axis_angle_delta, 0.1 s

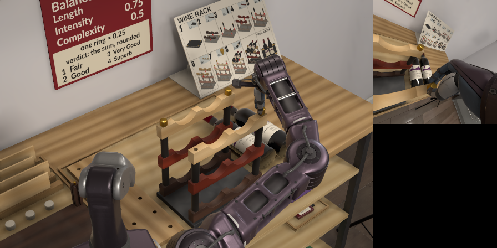R 487 -550 296, -1 0 -100, 87 -49 0, 11, tips 12 26 104, 20 47 105, 6 52 105, -9 36 47, -18 35 43. Base. Camera -593 142 1209, 73 -32 -61, -41 -91 -1

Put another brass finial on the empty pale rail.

position: 0.0 0.0 -0.5; gripper: 0.0; thumb: 0.0 1.3 -0.4; index: -0.1 -0.2 -0.1; middle: -0.1 -1.2 -0.6; ring: 0.0 0.0 0.0; little: 0.0 0.0 0.0
base: 0.0 0.0 0.0
